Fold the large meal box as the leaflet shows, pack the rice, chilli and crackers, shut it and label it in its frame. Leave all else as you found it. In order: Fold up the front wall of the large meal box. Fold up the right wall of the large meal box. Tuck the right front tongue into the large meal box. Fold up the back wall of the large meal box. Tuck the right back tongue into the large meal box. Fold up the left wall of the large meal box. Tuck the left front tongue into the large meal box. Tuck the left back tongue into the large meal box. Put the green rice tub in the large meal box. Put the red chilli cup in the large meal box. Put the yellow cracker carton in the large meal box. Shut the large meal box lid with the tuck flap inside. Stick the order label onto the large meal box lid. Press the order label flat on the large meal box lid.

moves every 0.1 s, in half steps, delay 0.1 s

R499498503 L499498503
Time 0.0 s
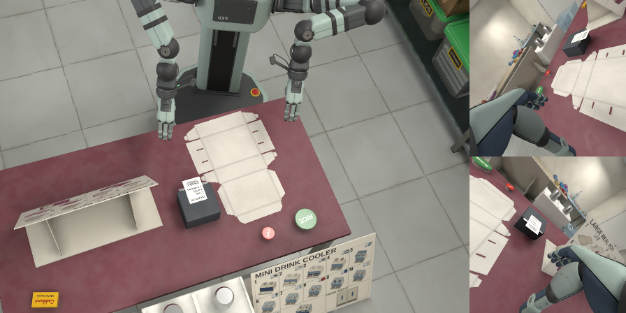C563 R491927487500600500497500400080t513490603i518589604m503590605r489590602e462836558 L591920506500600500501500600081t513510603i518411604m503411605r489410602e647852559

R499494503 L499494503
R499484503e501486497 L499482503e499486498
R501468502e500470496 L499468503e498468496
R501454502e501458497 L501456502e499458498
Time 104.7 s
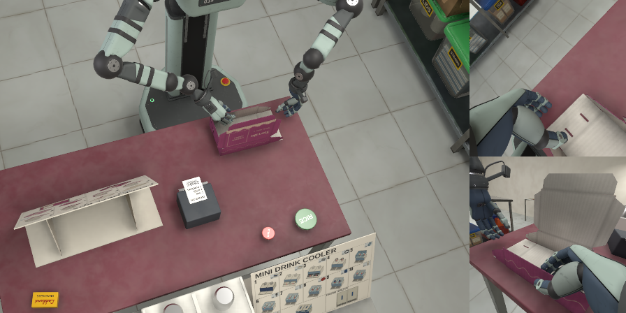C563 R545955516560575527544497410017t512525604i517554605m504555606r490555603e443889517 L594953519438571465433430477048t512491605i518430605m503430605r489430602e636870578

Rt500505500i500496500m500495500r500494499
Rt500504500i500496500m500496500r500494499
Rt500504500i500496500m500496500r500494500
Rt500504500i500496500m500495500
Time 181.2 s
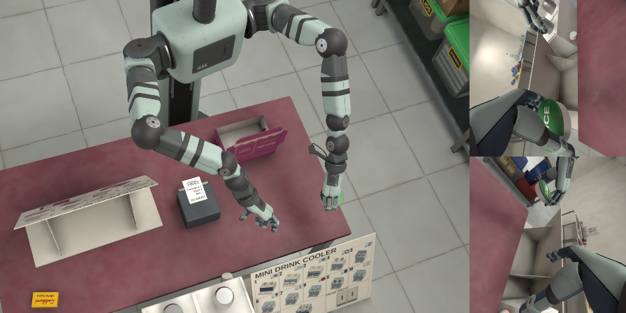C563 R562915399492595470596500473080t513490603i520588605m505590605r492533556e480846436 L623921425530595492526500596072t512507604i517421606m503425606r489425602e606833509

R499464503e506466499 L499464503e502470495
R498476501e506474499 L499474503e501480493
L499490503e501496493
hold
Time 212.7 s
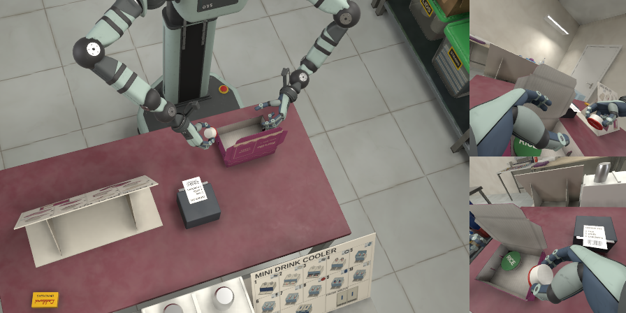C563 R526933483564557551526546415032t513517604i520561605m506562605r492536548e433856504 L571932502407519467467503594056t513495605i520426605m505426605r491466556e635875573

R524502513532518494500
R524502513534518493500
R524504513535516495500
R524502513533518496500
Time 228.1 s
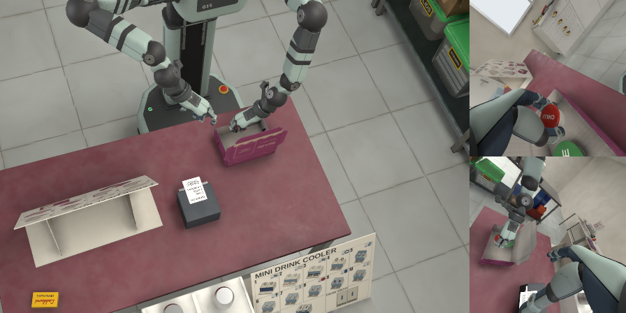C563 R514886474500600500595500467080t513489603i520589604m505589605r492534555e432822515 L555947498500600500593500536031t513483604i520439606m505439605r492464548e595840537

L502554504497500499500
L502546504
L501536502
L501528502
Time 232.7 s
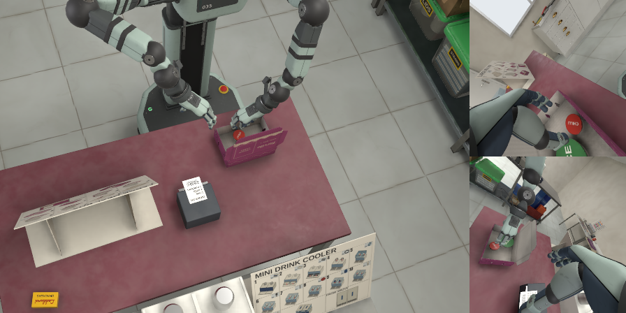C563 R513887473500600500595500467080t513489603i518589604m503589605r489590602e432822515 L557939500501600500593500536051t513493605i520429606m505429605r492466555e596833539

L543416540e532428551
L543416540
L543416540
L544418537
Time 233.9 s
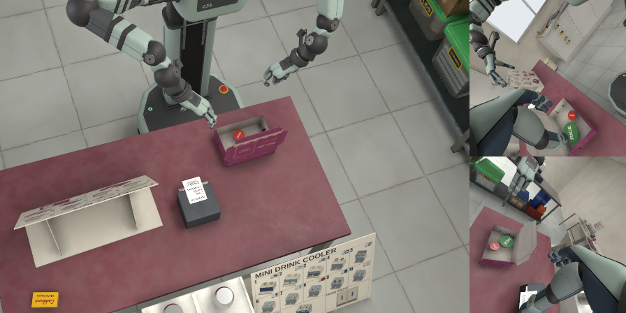C563 R514887474500600500595500467080t513489603i518589604m503589605r489590602e432822514 L578899517500600500593500536051t513493605i520429606m505429605r492466555e606799572

hold
B500499500
B501494501
B503487502
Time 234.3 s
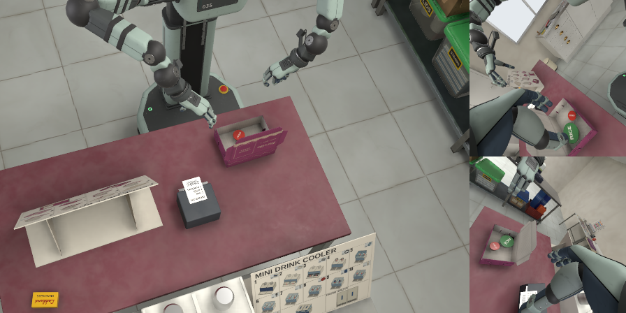C563 R513886474500600500595500467080t513489603i518589604m503589605r489590602e432822515 L578899518500600500593500536051t513493605i520429606m505429605r492466555e606799571

B505481503
B507475504
B508468505
B509462506
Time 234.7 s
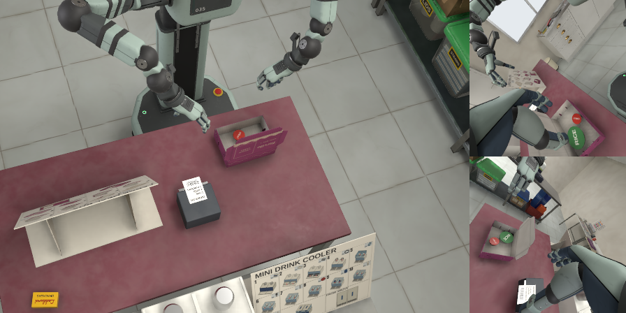C563 R506886467500600500595500469080t513489603i518589604m503589605r489590602e424822507 L570899511500600500593500537051t513493605i520429606m505429605r492466555e597799566

B510458507
B512453507
B513448508
B514444509
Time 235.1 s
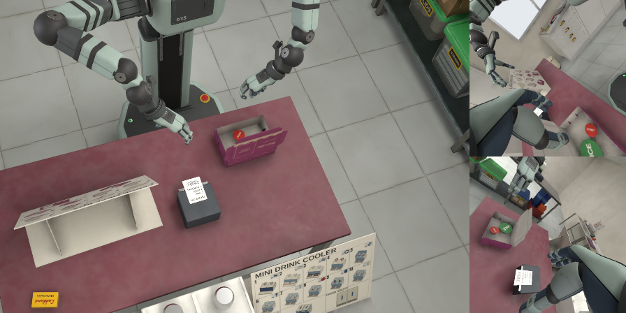C563 R494886457500600500595500470080t513489603i518589604m503589605r489590602e413822497 L557899503500600500592500538051t513493605i520429606m505429605r492466555e585799559

B515441510
B516439510
B516437510
B516435510
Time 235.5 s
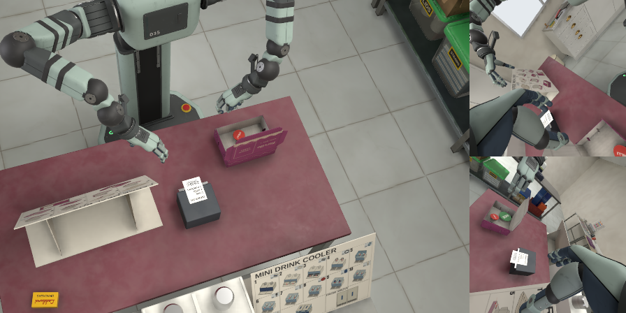C563 R476886440500600500596500473080t513489603i518589604m503589605r489590602e395822479 L538899488501600500591500541051t513493605i520429606m505429605r492466555e565799545

B517434510
B517435510
B516436510
B516436510
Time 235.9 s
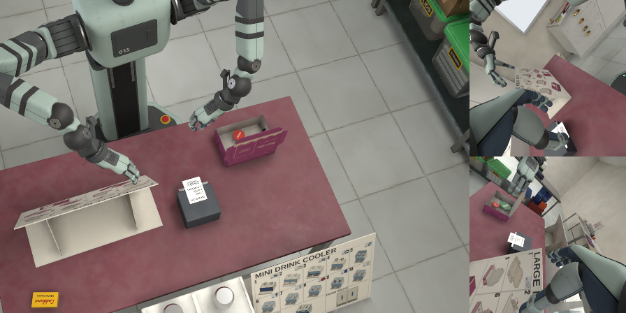C563 R457886422500600500597500476080t513489603i518589604m503589605r489590602e375822458 L517899471501600500590499544051t513493605i520429606m505429605r492466555e543799530

B516438510
B515441510
B514445509
B513448508
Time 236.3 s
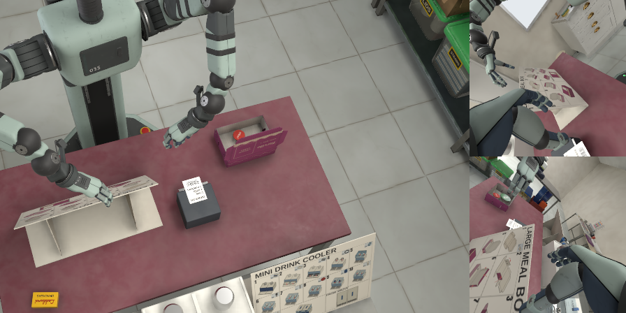C563 R440887404500600500598500479080t513489603i518589604m503589605r489590602e357822438 L499899456501600500588499547051t513493605i520429606m505429605r492466555e523799515

B512453507
B510458507
B509463506
B508469505
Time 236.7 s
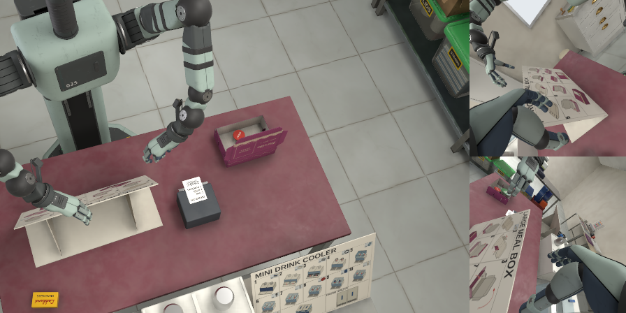C563 R428887391500600500598500481080t513489603i518589604m503589605r489590602e343822422 L486899443501600500587499549051t513493605i520429606m505429605r492466555e507799502

B507474504
B505481503
B503488502
B501494501
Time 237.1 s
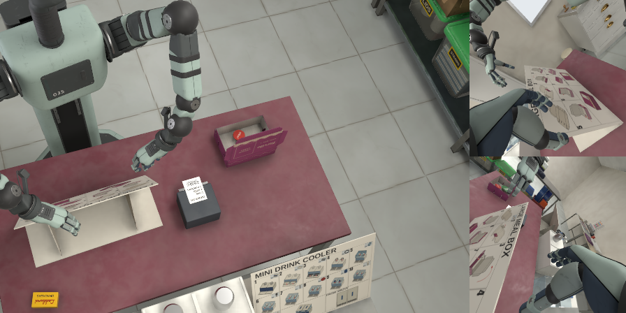C563 R422887384500600500598500482080t513489603i518589604m503589605r489590602e336822412 L479899437501600500587499550051t513493605i520429606m505429605r492466555e499799495

hold
hold
hold
hold
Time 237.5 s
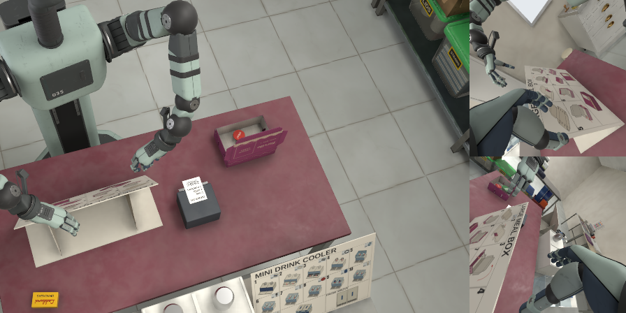C563 R422886384500600500598500482080t513489603i518589604m503589605r489590602e335822411 L479899437501600500587500550051t513493605i520429606m505429605r492466555e498799495

hold
hold
hold
hold
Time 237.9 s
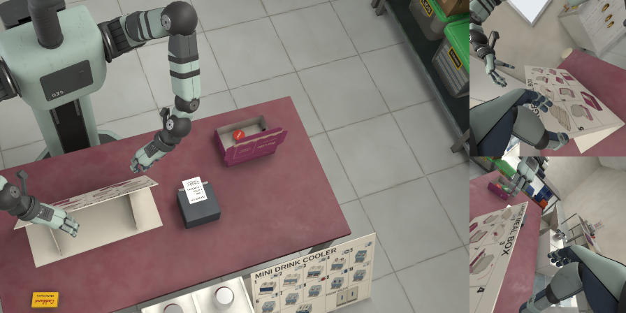C563 R421887384500600500598500482080t513489603i518589604m503589605r489590602e335822411 L478899437501600500587499550051t513493605i520429606m505429605r492466555e497799494

R467504480496498500500
R433514456491494500500
R429536442489494501500
R444558440489494501500
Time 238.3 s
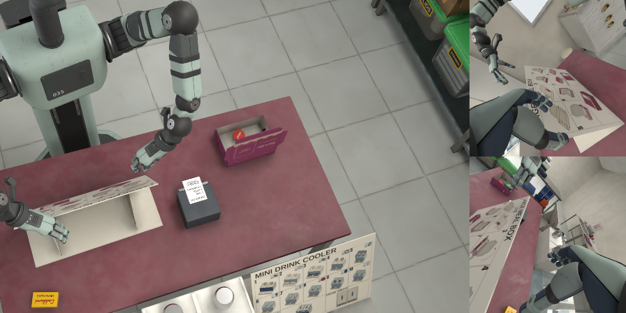C563 R413889377500600496599499485080t513489603i518589604m503589605r489590602e330825413 L479899437501600500587500550051t513493605i520429606m505429605r492466555e498799494

R456570439489494501500
R460574437488492503500
R461572439488492503500
R462572441489494501500
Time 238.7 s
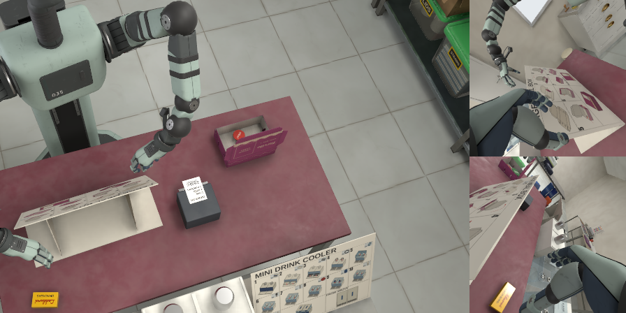C563 R403904363499599488600500491080t513489603i518589604m503589605r489590602e328831411 L478899437501600500587500550051t513493605i520429606m505429605r492466555e498799494

R459572440488494499500
R460572441489494501500
R468570449487494501500
R482572462487494501500
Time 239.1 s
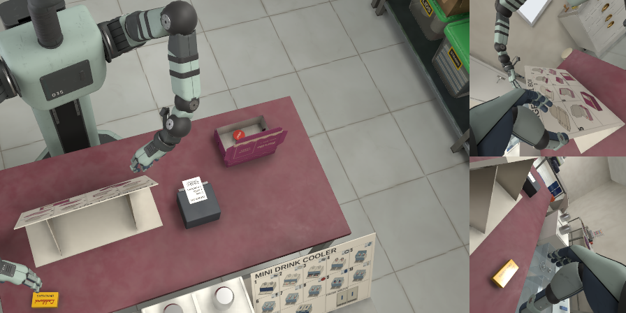C563 R394920349500598481600499495080t513489603i518589604m503589605r489590602e331838407 L478899437501600500587499550051t513493605i520429606m505429605r492466555e497799495

R507572486489494501500e524544480
R530572508489494501500
R547572527488494499500
R556566536488494499500
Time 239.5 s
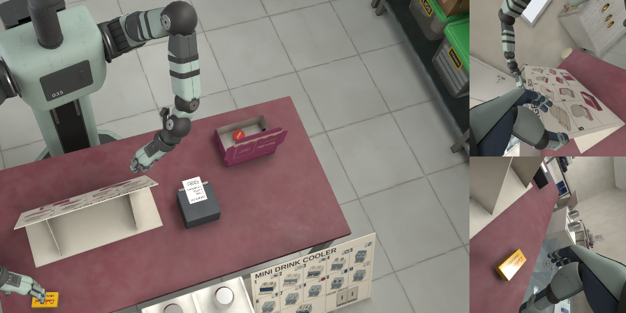C563 R397937346500596473600500500080t513489603i518589604m503589605r489590602e336847402 L478899437501600500587499550051t513493605i520429606m505429605r492466555e497799495

R539542526
R514512511
hold
hold
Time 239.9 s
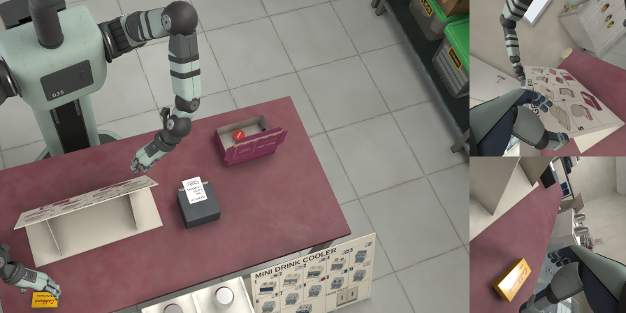C563 R404944350501595469600500502080t513489603i518589604m503589605r489590602e341851400 L479899437501600500587500550051t513493605i520429606m505429605r492466555e497799495

hold
hold
hold
R500498500
hold
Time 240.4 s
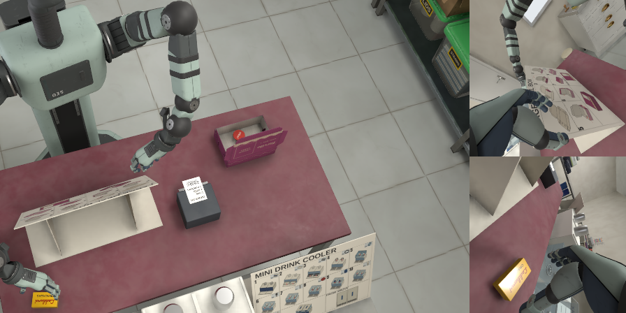C563 R403944350501595469600500502080t513489603i518589604m503589605r489590602e341851400 L478899437501600500587500550051t513493605i520429606m505429605r492466555e497799495

hold
hold
R500534504500498500500
R500570504
R502576504
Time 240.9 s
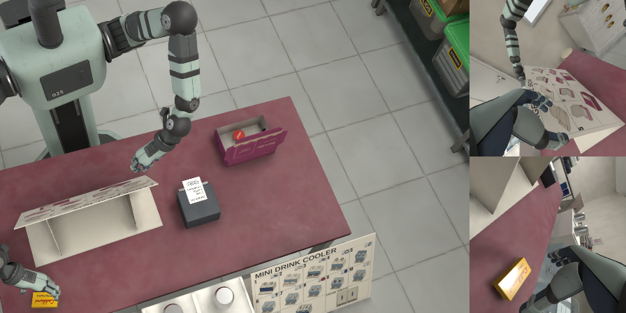C563 R403947350501595469600500503080t513489603i518589604m503589605r489590602e342853399 L478899437501600500587500550051t513493605i520429606m505429605r492466555e497799495

R503558503
R502546504
R500536504
R500522504
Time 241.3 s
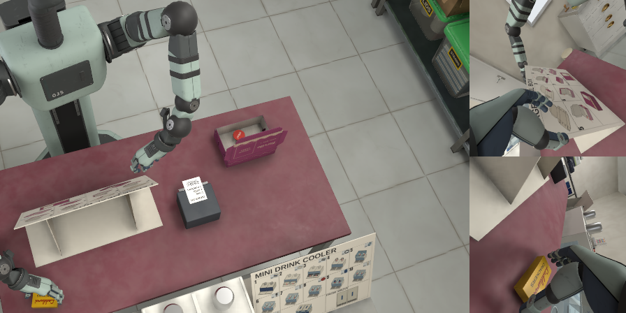C563 R403961350501595470600500503080t513489603i518589604m503589605r489590602e348863398 L478899437501600500587499550051t513493605i520429606m505429605r492466555e497799495

hold
hold
Rt500502501i500498501m500498500r500498500
Rt500505501i500495501m500494500r500494500
Rt500508501i500492501m500491500r500491500
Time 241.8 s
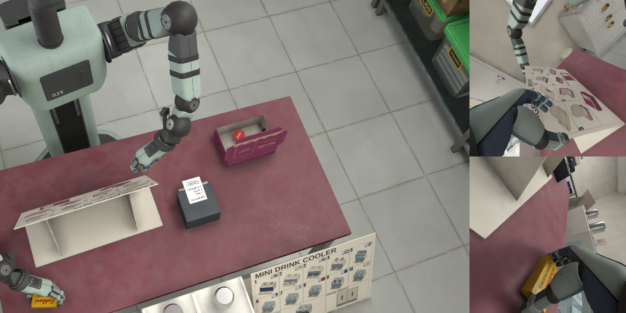C563 R403964350501595469600500503080t513490603i518589604m503589605r489589602e349865398 L478899437501600500587500550051t513493605i520429606m505429605r492466555e497799495

Rt500511501i500490500m500489500r500490500
Rt500501500i500499500m500500501r500494500
Rt501506503i500499501m500501500r500499500
Rt501510503i500498501m500501500r500498500
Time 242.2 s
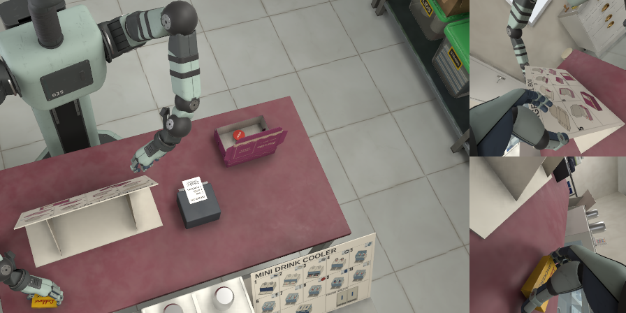C563 R403964350501595469600500503078t512492603i518582605m503582605r489582602e349865398 L478899437501600500587500550051t513493605i520429606m505429605r492466555e497799495

Rt500508502i500496502m500499500
Rt499508502i500494501m500497500r500497501
Rt499506501i500493501
hold
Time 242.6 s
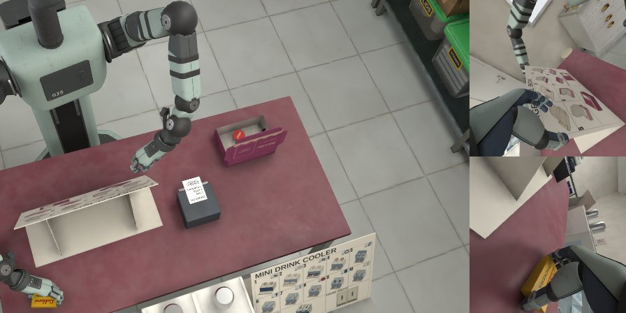C563 R403964350501595469600500503075t513494605i518583606m503582605r489581602e349865398 L478899437501600500587500550051t513493605i520429606m505429605r492466555e497799495

Rt500509502i500495501r500499500
Ri500496500
hold
hold
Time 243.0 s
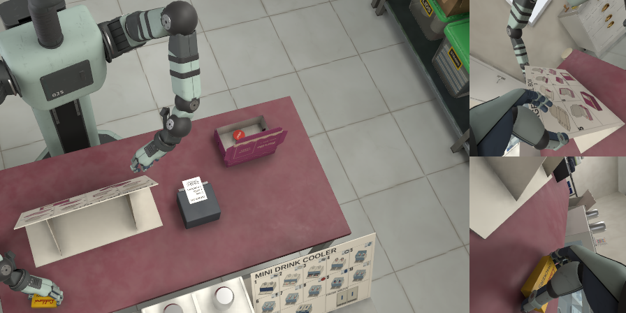C563 R403964350501595469600500503074t513495605i518582606m503582605r489582602e349865398 L478899437501600500587500550051t513493605i520429606m505429605r492466555e497799495

hold
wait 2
R499496503
R499484503
R501468502
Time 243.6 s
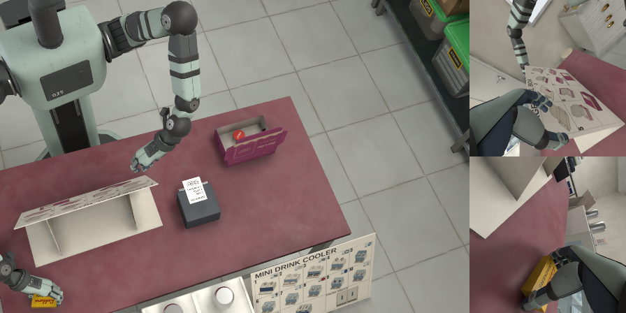C563 R403964350501595469600500503074t513496605i518582605m503582605r489582602e349865398 L478899437501600500587500550051t513493605i520429606m505429605r492466555e497799495

R501454502e485474500
R499442503e478464504
R499434503e479460503
R501436502e483460506
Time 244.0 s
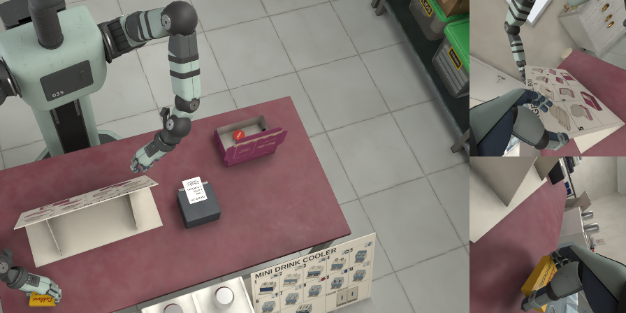C563 R403955350501595469600500503074t513496605i518582605m503582605r489582602e345859399 L478899437501600500587500550051t513493605i520429606m505429605r492466555e497799495

R501460502
R501484502
hold
hold
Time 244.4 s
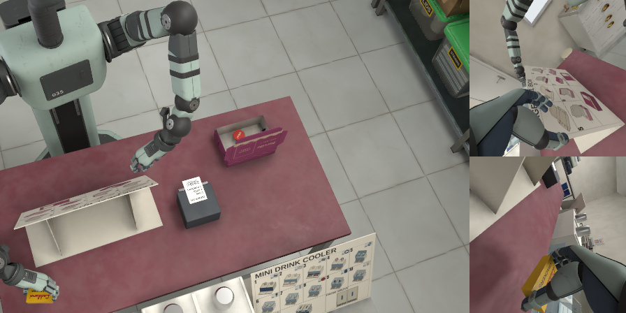C563 R403946350501595469600500503074t513496605i518582605m503582605r489582602e342853400 L478899437501600500587500550051t513493605i520429606m505429605r492466555e498799494

R484462494
R469424486
R468408484
R477408489
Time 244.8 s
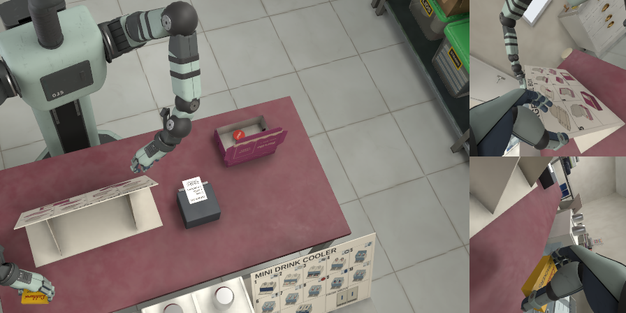C563 R400939348501595469600500503074t513496605i518582605m503582605r489582602e338848401 L478899437501600500587500550051t513493605i520429606m505429605r492466555e497799494

R491408495t499506501i500495501m500497500r501497500
R503408503e483462516
R510406508499500503500e488462517
R517402512e494460516
